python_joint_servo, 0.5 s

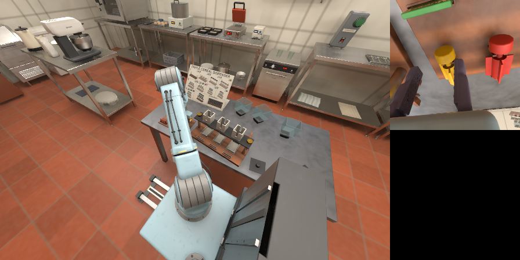R joints 42 55 -13 90 7 43 15, 428 -438 78, 0 0 -100, 100 0 0, 47. Torso joints 533. Base. Camera -20 119 777, 34 -55 -76, -85 -52 0
arm.servo_j([0.729, 0.959, -0.227, 1.574, 0.115, 0.745, 0.267])
arm.gripper.move(0.047)
torso.move(0.533)
base.move(0.000, 0.000, 0.000)

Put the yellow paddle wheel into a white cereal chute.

arm.servo_j([0.742, 1.026, -0.214, 1.548, 0.140, 0.704, 0.272])
